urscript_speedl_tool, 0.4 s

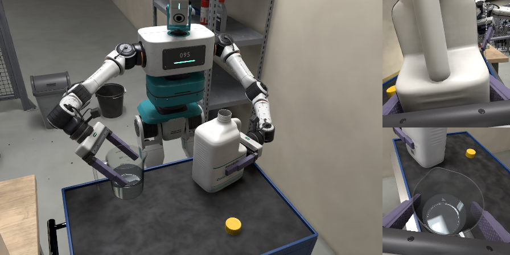R -170 697 780, 74 67 -10, -13 0 -99, 115. L 113 710 848, -78 5 -62, -63 1 78, 117. Camera 791, 2 56 83, 100 -4 0

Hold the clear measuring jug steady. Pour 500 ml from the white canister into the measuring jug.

speedl(in_tool([0.000, 0.000, 0.000, 0.00, 0.00, 0.00]), a=5) # right
rq_move(0) # right
speedl(in_tool([-0.004, 0.001, 0.000, 0.00, 0.00, 0.00]), a=5) # left
rq_move(0) # left
